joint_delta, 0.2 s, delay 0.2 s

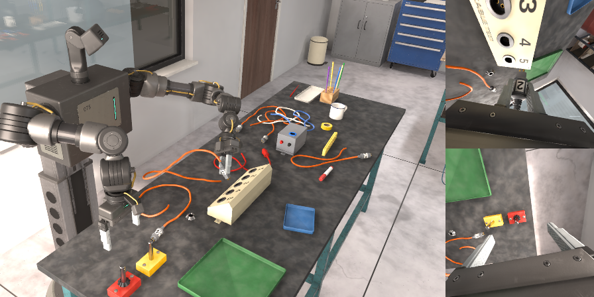R joints 129 36 -132 86 -75 31 132, 566 -387 288, 0 0 -100, 0 -100 0, 110. L joints 67 50 -62 104 -59 1 21, 584 195 175, 31 -65 -69, 79 -22 57, 26. Torso joints 780. Base. Camera 1205 -1030 1091, -40 76 -51, 87 48 4

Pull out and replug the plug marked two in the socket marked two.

L509590498424488620394474
